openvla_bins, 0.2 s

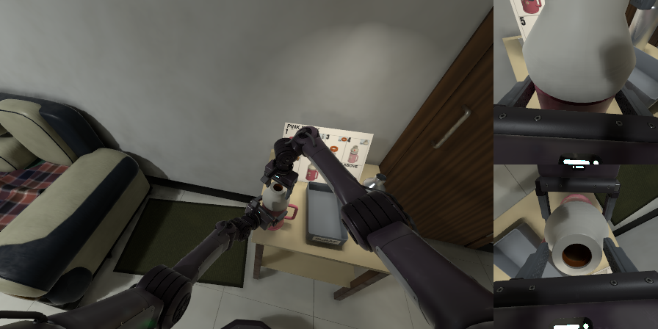R 120 98 798, 0 67 75, -77 -47 42, 77. L 115 170 874, 68 -29 67, 70 53 -48, 105. Base. Camera 904, 0 -67 -75

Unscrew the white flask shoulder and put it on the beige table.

129 128 129 128 181 188 179 128 128 128 128 128 128 218 128 128 128
